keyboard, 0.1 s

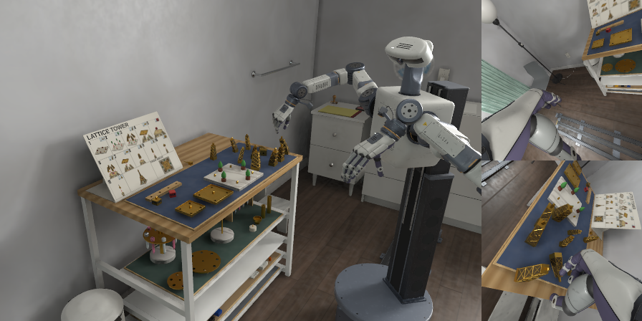R 219 666 1964, -4 93 37, -76 21 -62, 23, tips 15 20 124, 16 74 125, 7 43 74, -10 40 66, -22 39 60. L 375 507 1076, 0 100 0, 98 0 19, 96, tips 15 12 123, 21 -106 124, 4 -106 125, -13 -107 122, -28 -104 102. Base. Camera 806, 0 40 92, 100 -1 0

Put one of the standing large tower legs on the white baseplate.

R> r1 s5 k1 q3 l2
